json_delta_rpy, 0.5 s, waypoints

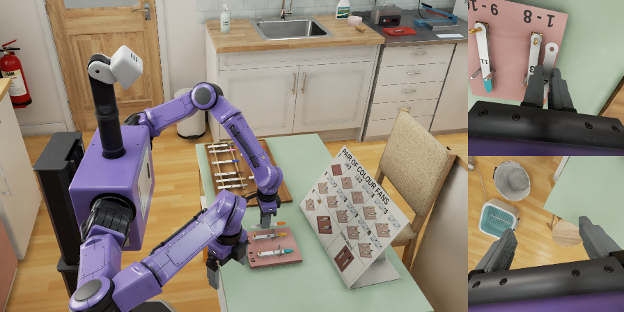R 383 -317 1051, 0 0 -100, 68 74 0, 94. L 521 53 867, -1 1 -100, -15 99 1, 13. Base. Camera 372 -1056 1910, 3 83 -56, 100 -3 1

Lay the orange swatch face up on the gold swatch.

{"right": {"position": {"x": -0.4, "y": 0.7, "z": 0.5}}, "left": {"position": {"x": 1.9, "y": -9.9, "z": -1.9}, "rotation": {"roll": -0.3, "pitch": -0.2, "yaw": 0.0}, "grip": 0.00}, "base": {"forward": 0.1, "left": 0.0, "turn_left": 0.0}}
